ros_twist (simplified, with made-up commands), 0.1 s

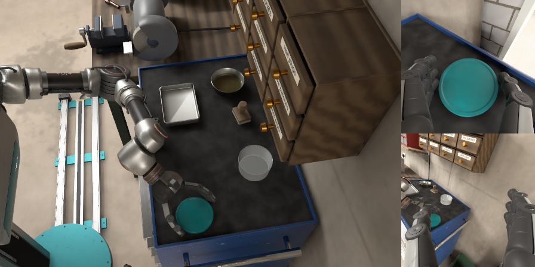R 491 -383 339, 80 60 -7, 58 -72 38, 126, tips 0 -75 145, 23 74 147, 0 74 147, -23 74 147. L 601 -121 24, 59 -60 -54, -76 -63 -14, 108, tips 0 64 147, 23 -62 149, 0 -62 149, -23 -62 149. Camera 570 -520 1033, 8 55 -83, 99 -16 -1

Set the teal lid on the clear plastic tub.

right_twist: {linear: {x: 0.000, y: 0.001, z: 0.000}, angular: {x: 0.00, y: 0.00, z: 0.00}}
right_gripper: {position: 0.126}
right_thumb: {thumb_x: 0.000, thumb_y: 0.000, thumb_z: 0.000}
right_index: {index_x: 0.000, index_y: 0.000, index_z: 0.000}
right_middle: {middle_x: 0.000, middle_y: 0.000, middle_z: 0.000}
right_ring: {ring_x: 0.000, ring_y: 0.000, ring_z: 0.000}
left_twist: {linear: {x: 0.000, y: 0.001, z: 0.000}, angular: {x: 0.00, y: 0.00, z: 0.00}}
left_gripper: {position: 0.121}
left_thumb: {thumb_x: 0.000, thumb_y: 0.015, thumb_z: -0.003}
left_index: {index_x: 0.000, index_y: 0.000, index_z: 0.000}
left_middle: {middle_x: 0.000, middle_y: 0.000, middle_z: 0.000}
left_ring: {ring_x: 0.000, ring_y: -0.010, ring_z: 0.000}
